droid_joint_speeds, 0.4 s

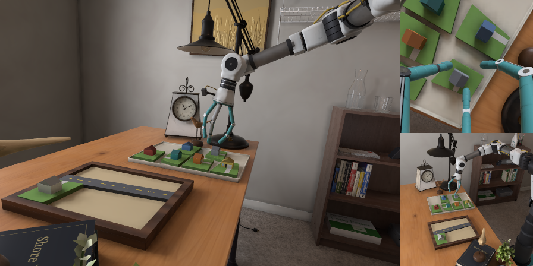R joints 86 96 -109 83 -83 55 -96, 405 -635 77, 21 1 -98, -15 -99 -4, 58, tips 0 -35 200, 31 17 200, -31 18 200. Torso joints 391. Base. Camera 312 265 297, 15 -96 -22, -98 -17 7

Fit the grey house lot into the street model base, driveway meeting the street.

[-0.03, 0.09, 0.03, 0.12, -0.06, -0.01, 0.07, 0.67, 0.000, 0.000, 0.000, 0.000, 0.000, 0.000, 0.000, 0.000, 0.000, 0.000, 0.000, 0.000, 0.000]
